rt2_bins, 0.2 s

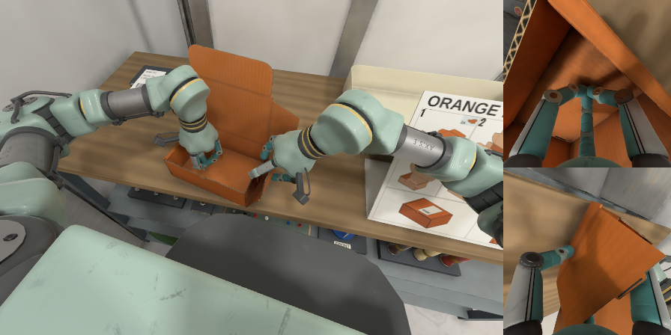R 383 87 928, 6 53 -85, 10 84 53, 47, tips 0 -31 146, 27 16 147, -28 16 147. L 400 263 855, 1 0 -100, 45 89 1, 0, tips 0 7 143, 6 -3 144, -6 -3 144. Base. Head 19 55. Camera 92 23 1363, 54 18 -82, 32 -95 0

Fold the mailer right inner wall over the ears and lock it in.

0 128 138 128 116 130 128 172 128 128 128 128 128 128 128 128 128 128 128 128 128 128 128 255 128 128 128 128 128 128 128 128 128 128 128 128 128 128
